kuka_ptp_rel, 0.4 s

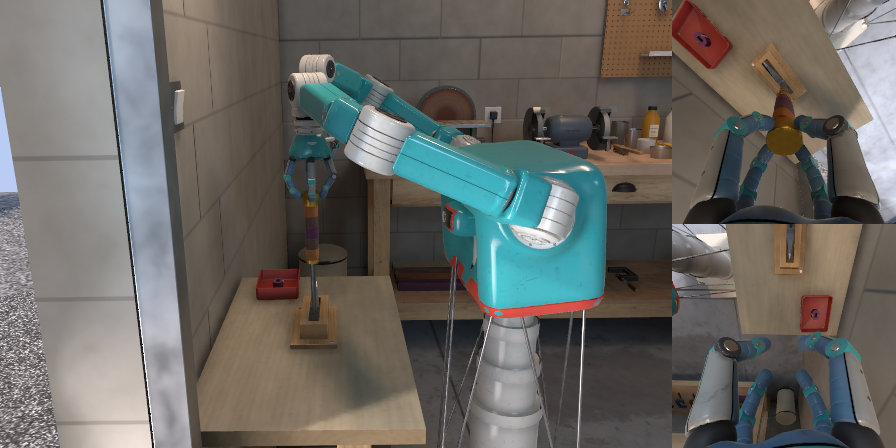R joints 117 63 -76 95 -60 103 -72, 434 -206 361, -1 0 -100, 68 -73 0, 44, tips 0 -28 123, 29 0 123, 0 29 123, -28 0 123. L joints 116 31 -71 75 -68 102 -106, 460 23 326, 0 0 -100, -100 -5 0, 36, tips 0 24 123, 23 0 123, 0 -25 123, -26 0 123. Torso joints 320. Base. Camera 462 1248 604, -4 -96 -27, -100 5 -2

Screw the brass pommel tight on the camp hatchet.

R: PTP_REL {A1 -0.10, A2 0.08, A3 -0.02, A4 0.19, A5 -0.03, A6 -0.12, A7 0.04}
R: GRIP(44.1)
L: PTP_REL {A1 3.00, A2 -0.31, A3 -0.93, A4 -3.12, A5 2.12, A6 1.68, A7 0.51}
L: GRIP(51.0)
L: SET_thumb({thumb_x 0.0, thumb_y 11.1, thumb_z 0.4})
L: SET_index({index_x 11.6, index_y 0.0, index_z 0.4})
L: SET_middle({middle_x 0.0, middle_y -9.1, middle_z 0.2})
L: SET_ring({ring_x -9.6, ring_y 0.0, ring_z 0.3})
SET_torso({t1 0.8})
